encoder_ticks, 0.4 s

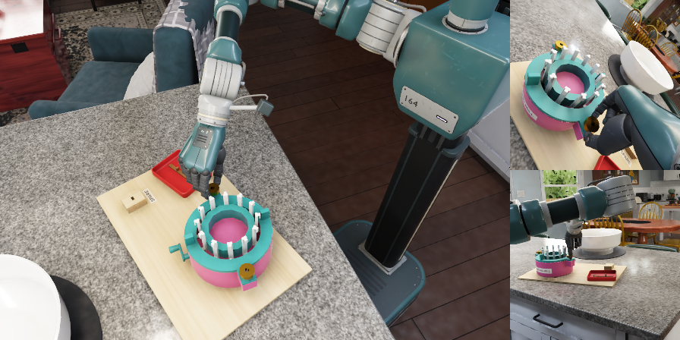R joints 114 60 -120 112 -100 40 -149, 550 -163 107, 2 6 -100, 89 46 5, 13, tips 15 27 124, 15 67 125, 6 43 74, -10 40 66, -21 39 60. Torso joints 718. Base. Camera 785 282 721, -41 -52 -75, -78 62 -1
3344,2733,685,3321,915,2507,349,13,15,27,124,15,67,125,6,43,74,-10,40,66,-21,39,60,718,0,0,2048

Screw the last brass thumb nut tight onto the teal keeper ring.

3324,2696,719,3375,714,2680,779,0,16,41,120,17,53,121,6,43,71,-10,40,63,-21,39,57,718,0,0,2048
